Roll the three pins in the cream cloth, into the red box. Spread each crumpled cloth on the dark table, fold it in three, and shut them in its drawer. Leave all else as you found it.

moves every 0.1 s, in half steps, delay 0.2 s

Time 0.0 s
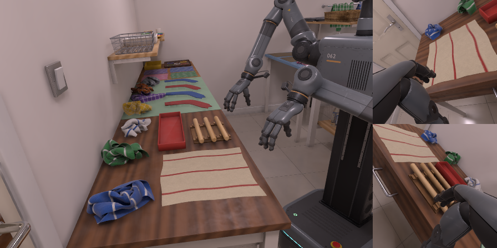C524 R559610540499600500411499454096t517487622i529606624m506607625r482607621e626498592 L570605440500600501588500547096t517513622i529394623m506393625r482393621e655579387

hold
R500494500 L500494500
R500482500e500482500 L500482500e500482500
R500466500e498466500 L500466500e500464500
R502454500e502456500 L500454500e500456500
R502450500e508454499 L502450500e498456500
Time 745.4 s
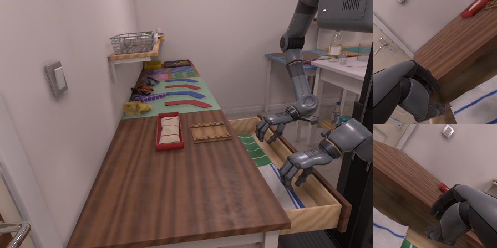C524 R575625481457590497410457493023t517527623i525566625m506567625r486567621e623540553 L575627410477597498597523507025t517474623i525433624m506432625r486432621e608527350

R536446544500500508500 L513434471502500490500
R536450544498500508500 L514438467500500494500
R538454548498500508500 L512438462500500494500
R538456548500500508500 L512440460500500494500
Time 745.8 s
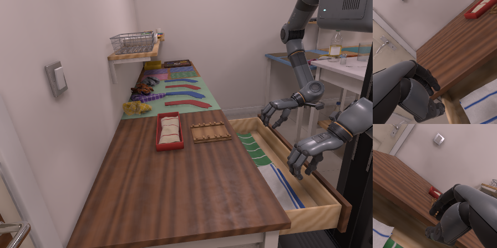C524 R581614489453588497412453493023t517527623i525566625m506567625r486567621e627531564 L578615405484599499599516507025t517474623i525433624m506432625r486432621e609513339

R538460548500500508500e507456532 L510442458500500494500e523424471
R538462550500500508500 L510446454500500496500e525422475
R536466550500500508500 L510448454500500496500
R536470548500500508500 L510452452
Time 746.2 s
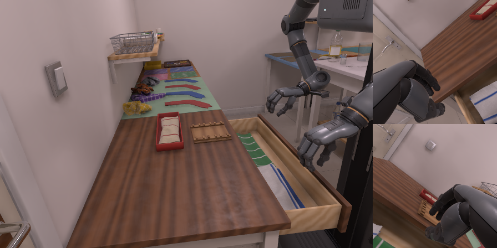C524 R590603500447585496415447494023t517527623i525566625m506567625r486567621e630521572 L581600395489599499599511506025t517474623i525433624m506432625r486432621e615497332

R536474546500500508500 L508454454
R532478545500500508500 L508460456500498498500
R530480541500500506500 L508464458
R523486533500500504500 L506472466
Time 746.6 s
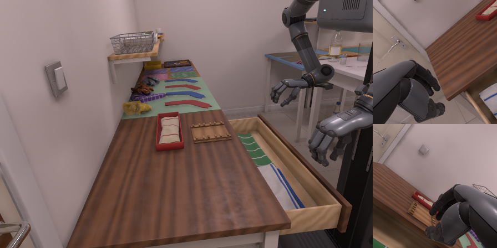C524 R598596511443582495419442494023t517527623i525566625m506567625r486567621e632512577 L583589385491600499599509506025t517474623i525433624m506432625r486432621e623480328

R511494517 L503486482
hold
hold
hold
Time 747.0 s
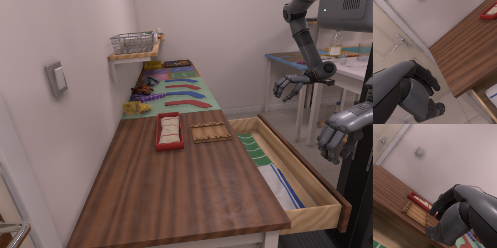C524 R602594516440580495420440494023t517527623i525566625m506567625r486567621e633507579 L585585379491600499599509507025t517474623i525433624m506432625r486432621e630470328

hold
L500502500
R500510500e498512500 L500512500e498510500
R500526500e498528500 L500526500e500524500
R500540500e498542500 L498538500e502538500
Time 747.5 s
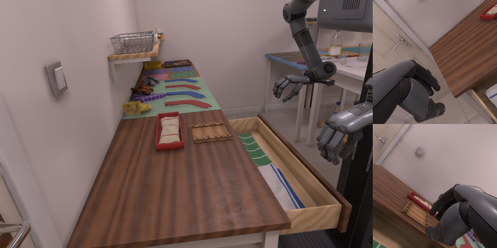C524 R602594516440580495420440494023t517527623i525566625m506567625r486567621e633507579 L584585379491600499599509507025t517474623i525433624m506432625r486432621e630470328

R500548500e500548498 L500548500e500548500
R500556500e502554496 L500558500e492556498
R500550500e502550498 L500550500e496550500
R500546500e500546498 L500544500e500544500
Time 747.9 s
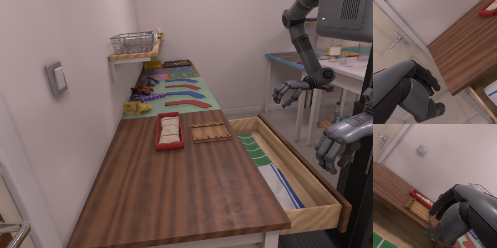C524 R602602516440580495420440494023t517527623i525566625m506567625r486567621e633515579 L584593379492600499599508507025t517474623i525433624m506432625r486432621e630478328

R500542502e500542500 L500540500e502540500
R500544502e500544500 L500544500e498544500
R500544500e500546500 L500546500e500546500
R500544500e500546500 L500544500e502544500
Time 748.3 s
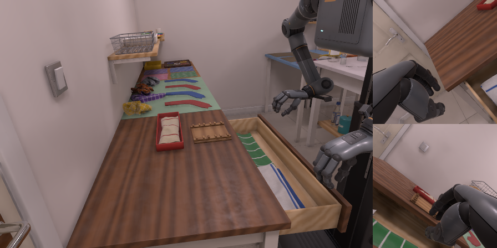C524 R602611516440580495420440494023t517527623i525566625m506567625r486567621e633526578 L584602379491600499599509507025t517474623i525433624m506432625r486432621e629488328

R500538500e500542500 L500538500e504538500
R500528500e500534502 L500528500e508528500
R500514500 L500514500e506514500
hold
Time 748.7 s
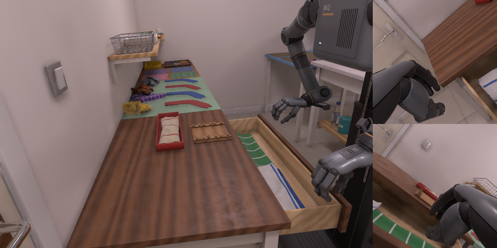C524 R602621516440580495420440494023t517527623i525566625m506567625r486567621e633535579 L585612379492600499599508507025t517474623i525433624m506432625r486432621e629498328

hold
hold
hold
R514510501500500504500t500501500i500499500m500499500r500498500
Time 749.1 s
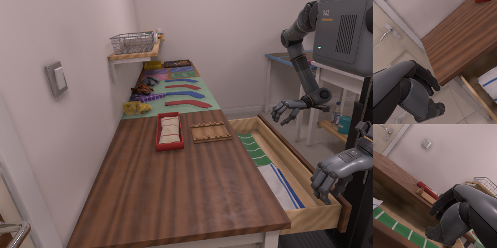C524 R602624516440580495420440494023t517527623i525566625m506567625r486567621e633537579 L584615379491600499599509507025t517474623i525433624m506432625r486432621e630500328

R526520501500502506500t500505500i500495500m500495500r501494500
R532528501500502506500m500495500
R530532499500500506500t500505500i500495500m500495500r501494500
R524538501500500506500t500504500i500495500m500495500r501494500
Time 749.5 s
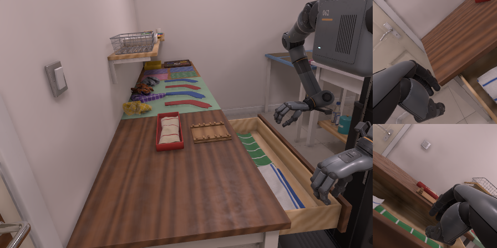C524 R604626516439579496421438494020t517528623i525565625m506565625r486564621e635540578 L584615379492600499599509507025t517474623i525433624m506432625r486432621e630500328

R518544501498500506500t500504500i500495500m500495500r501494500
R512550501500500506500t500504500i500495500m500494500r501494500
R510554500500500504500t500504500i499495500m500494500r500495499
R506554500500500502500t500504500i499495500m500495500
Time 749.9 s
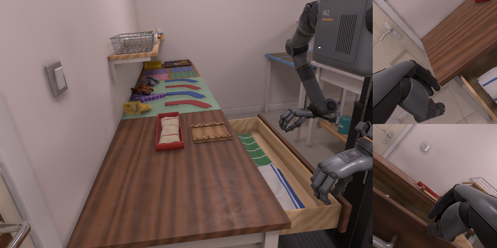C524 R610635516434575495425434495006t517535624i524558625m506557625r487556621e638548573 L584615379492600499599509507025t517474623i525433624m506432625r486432621e630500328

R500550500t500505500i500496500
R498548500t500505500
R498546500t501506498i500495498m500498499
R496540500t502512496i499492497m500496498
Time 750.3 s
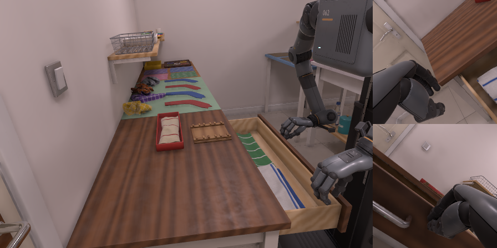C524 R610646517433574495427432495000t517540624i524553625m506552625r487552621e640556567 L585615379491600499599509507025t517474623i525433624m506432625r486432621e630500328

R494534500i499492497
R496520500t501506498i500495498m500498499
Rt501502499i500497499m500499500
Rt500501499i500498499
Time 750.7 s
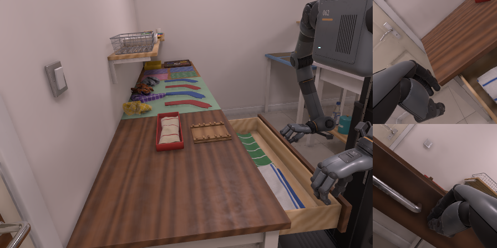C524 R610654516433574495426432495000t517542623i524552625m506550624r487552621e641562562 L584615379491600499599509507025t517474623i525433624m506432625r486432621e630500328

hold
hold
R492500500t501503499
R484500499
R478500499
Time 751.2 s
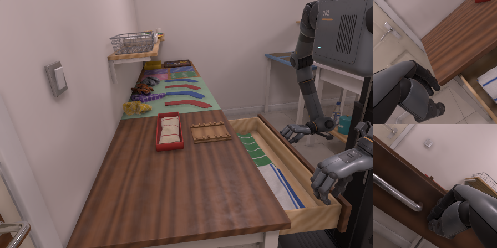C524 R609655516433574495426433495000t516540623i524552625m506550625r487552621e641562561 L584615379491600499599509507025t517474623i525433624m506432625r486432621e630500328

R476502499500500502500m500501500
R468502499
R460504498
R456504498500500502500
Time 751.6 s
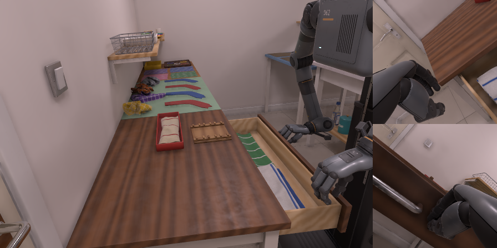C524 R607654516432573495427432495000t517539623i524551624m506546622r487551620e640562562 L585615379491600499599509507025t517474623i525433624m506432625r486432621e630500328

R454504498e476506499
R454504498500500502500i500497499m500505502
R456506498500500502500
R456506498500500504500
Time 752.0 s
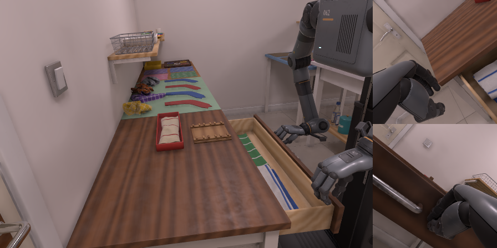C524 R601654516431572495428431495000t517539623i524551624m506546622r487551620e637562562 L585615379491600499599509507025t517474623i525433624m506432625r486432621e630500328

R454506498
R452506498500500502500r500500501
R450504498500500504500
R450506500500500504500
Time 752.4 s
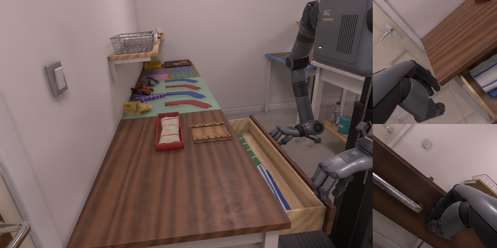C524 R594655515429571496430429495000t517539623i524551624m506546622r487551620e634563561 L585615379491600499599509507025t517474623i525433624m506432625r486432621e630500328

R450506500498500504500
R450506498
R450506498500500502500m500505502
R452506500500500504500t501503498
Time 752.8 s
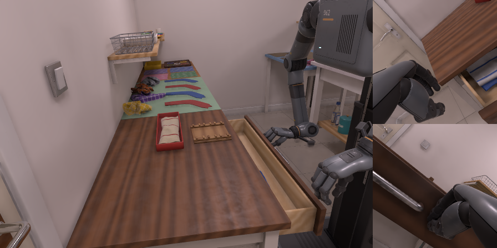C524 R587655515427568495432427496000t517539623i524551624m506546622r487551621e632565560 L585615379491600499599509507025t517474623i525433624m506432625r486432621e630500328

R452504500
R450504498500500502500
R450506498500500504500t501504499
R452506500i500499500
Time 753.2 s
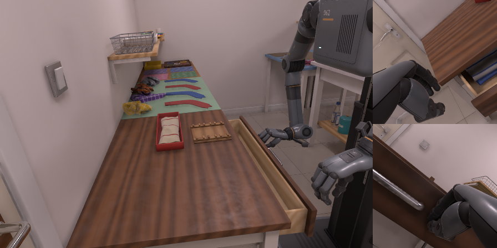C524 R579655514425566495434425496000t517538623i524550624m506546622r487551621e629566558 L585615379491600499599509507025t517474623i525433624m506432625r486432621e630500328

R452506500500500502500
R452506500500500502500
R454506500500500502500
R456504500500500502500
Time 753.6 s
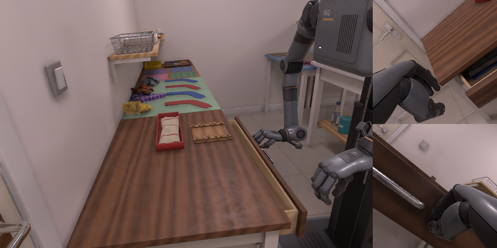C524 R572656514423564495436423495000t517538623i524549624m506546622r487551621e626567557 L585615379491600499599509507025t517474623i525433624m506432625r486432621e630500328

R456504500500500502500
R458506500498500502500
R458506500498500502500
R460504500500500502500
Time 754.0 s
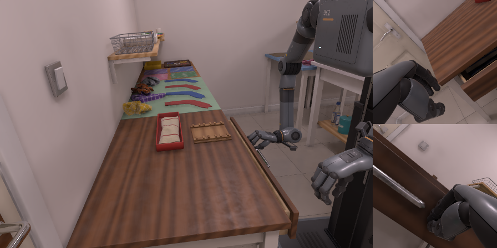C524 R566656513422562495438422495000t517538623i524549624m506546622r487551621e624568555 L585615379491600499599509507025t517474623i525433624m506432625r486432621e630500328

R462504500t501504499
R464504500
R466506500500500502500i500501500
R474504501t500503499m500504502
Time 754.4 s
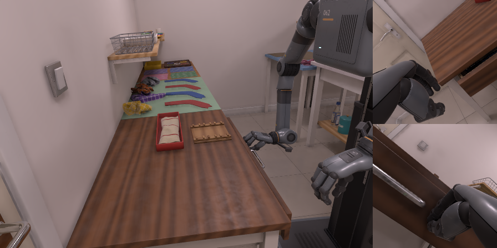C524 R560656513421561495439421496000t517538623i524549624m506546622r487551621e621569554 L585615379491600499599509507025t517474623i525433624m506432625r486432621e630500328

hold
hold
hold
R482502501
R480502501
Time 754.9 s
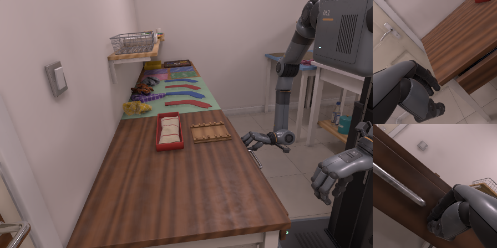C524 R558657513420560495440420495000t517538623i524549624m506546622r487551621e620570553 L585615379491600499599509507025t517474623i525433624m506432625r486432621e630500328

R478502501
R478502501
R478504501
R480504501
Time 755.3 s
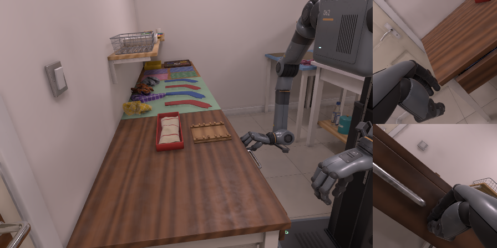C524 R557656513420560495440420495000t517538623i524549624m506546622r487551621e620570552 L585615379491600499599509507025t517474623i525433624m506432625r486432621e630500328

R480502501
R480502501
R478502501
R478502501
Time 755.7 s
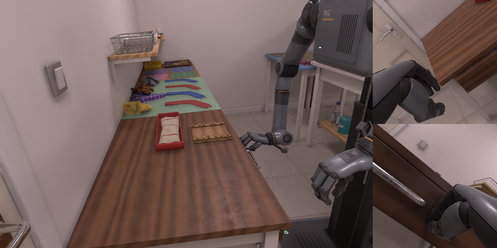C524 R556657512420560494440420495000t517538623i524549624m506546622r487551621e619570552 L585615379491600499599509507025t517474623i525433624m506432625r486432621e630500328

R478502501
R478502501
R478502501
R480502501
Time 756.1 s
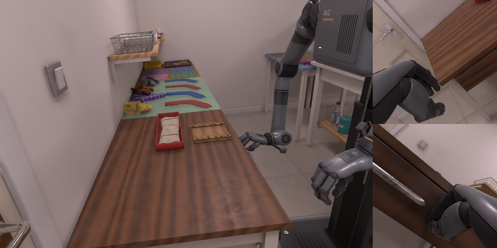C524 R554657512420560495440420495000t517538623i524549624m506546622r487551621e619570552 L585615379491600499599509507025t517474623i525433624m506432625r486432621e630500328

R480502501
R478502501
R478502501
R478502501
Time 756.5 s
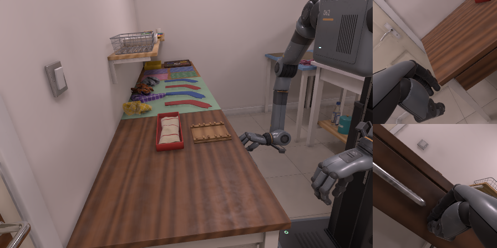C524 R553657512420560494440420495000t517538623i524549624m506546622r487551621e618570552 L585615379491600499599509507025t517474623i525433624m506432625r486432621e630500328

R478502501
R478502501
R480502501
R480502501
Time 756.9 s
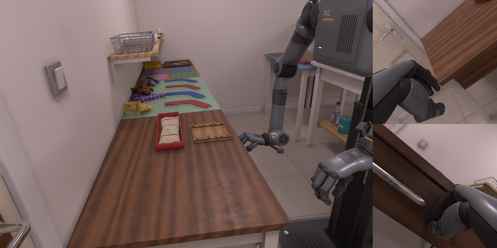C524 R551657512420560494440420496000t517538623i524549624m506546622r487551621e617570551 L585615379491600499599509507025t517474623i525433624m506432625r486432621e630500328

R480502501m500504502
R476504501
R474504501i500502501
R498502500
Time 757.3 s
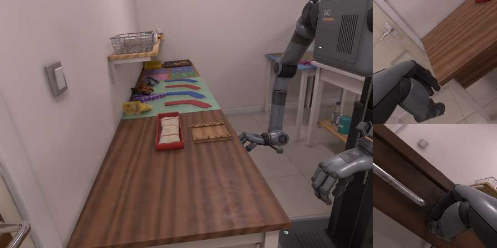C524 R550656512420560494440420496000t517538623i524549623m506545621r487551621e617570551 L585615379491600499599509507025t517474623i525433624m506432625r486432621e630500328

R498504502t500503499
hold
Ri500501500
hold
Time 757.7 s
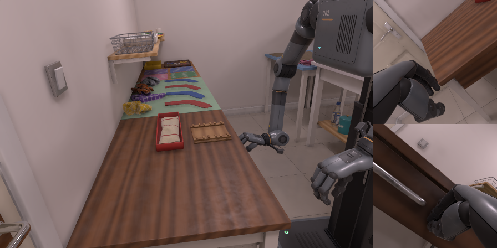C524 R551657512420560495440420496000t517538623i524550624m506547622r487551621e617570551 L584615379491600499599509507025t517474623i525433624m506432625r486432621e630500328

hold
R506500502500500498500
R522498505t501503499
R538496506500500498500i500499500
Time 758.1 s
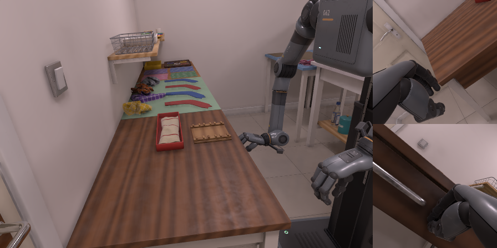C524 R551657512420560495440420496000t517538623i524550624m506547622r487551621e617570551 L585615379491600499599509507025t517474623i525433624m506432625r486432621e630500328

R544496504
R542496502498500498500
R534496504
R518498503
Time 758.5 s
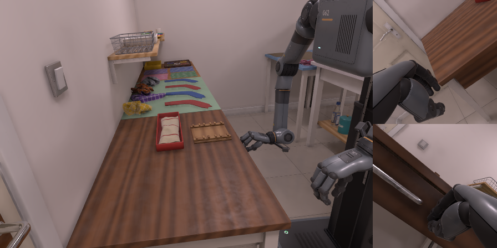C524 R558656513421561495439421496000t517539622i524551625m506550624r487551621e620569554 L584615379492600499599509507025t517474623i525433624m506432625r486432621e630500328

Ri500498499
Rt501503499
hold
R502498500t501502500i500499500r500501500 Lt500503500i500497500m500497500r500497500
R510492500500500496500t500489503i501512503m500514504r499513503 L502498500t500509500i501491500m500491500r499491500
R520484503500500492500t500464503i503536504m500539505r497536504 L504498500500500502500t500514500i501487500m500486500r499489500
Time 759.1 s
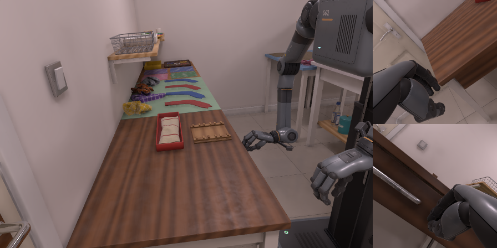C524 R562656514421562494438421496000t517539622i524551624m506550624r487551621e622568555 L584615379491600499599509507025t517474623i525433624m506432625r486432621e630500328

R528478505502498490500t500452500i505550499m500549501r496547500 L506498500500500504500t500517500i502484500m500484500r499487500
R530474505502498490500t501462497i504538496r497536498 L508498500500500504500t500518500i502483500m500483500r499485500
R532472507501500488500t500478495i502521495m500517497 L508496500t500518500i502483500m500483500r498482500
R530470507501500488500t500491497m500509497r499510497 L506496500500500504500t500517499i501486500m500483500r498480500
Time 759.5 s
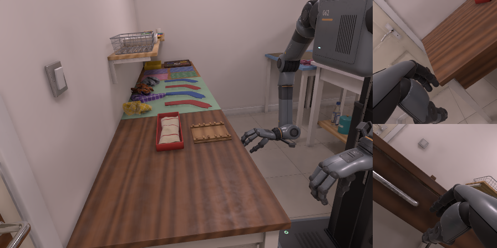C524 R566653514425566495435424495062t517508626i527585628m506586629r484585625e624564560 L585614379490599499599510507052t517487624i527419625m506418625r485421621e630500328

R528468507501500488500 L506498500t500514498i501490500m500486500r499484500
R524466507501500486500t500499500m500504499 L506498502500500504500i501494499
R518464507501500484500t500501500r500501500 L506498500i500495499
R514462507501500484500 L506498500500500504500
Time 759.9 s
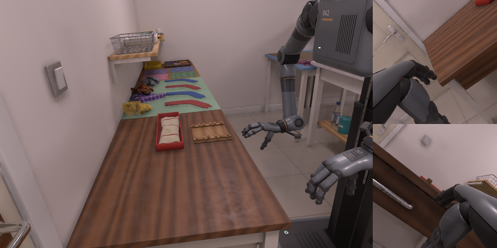C524 R572647515430571495429430495096t517487622i529606623m506605625r482605622e626556568 L586614379488599499599512507091t517507623i528400625m506399625r483399622e631500328

R510460508501500484500 L506498500
R508460510501498484500 L506498500500500502500
R508460510501498484500 L506496500500500504500
R508460510503500484500
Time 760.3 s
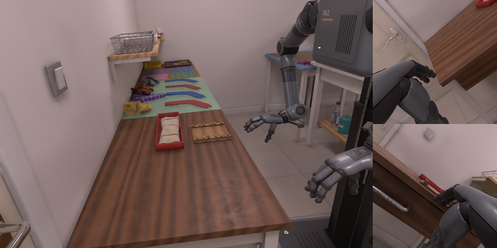C524 R576639517441581496420441494096t517487622i529606623m506607625r482607621e627546575 L588613380485599499599515507096t517513622i529394623m506393625r482393621e631500328

R506458510503500484500 L504498500500500502500
R504458508501500484500e489442520 L504498500500500502500
R502458510501500484500 L504498500500500504500
R502460510501500486500 L504500500
